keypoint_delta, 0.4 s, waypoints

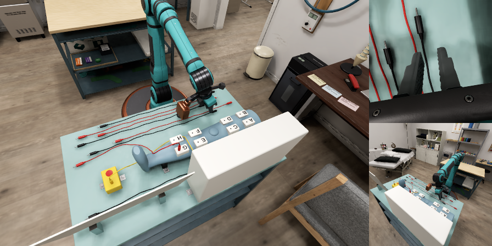R 178 734 675, 32 94 14, 48 -3 -88, 20. Base. Camera 1651, 5 79 61, 100 -7 0

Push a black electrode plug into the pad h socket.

R502514508516491514514494513
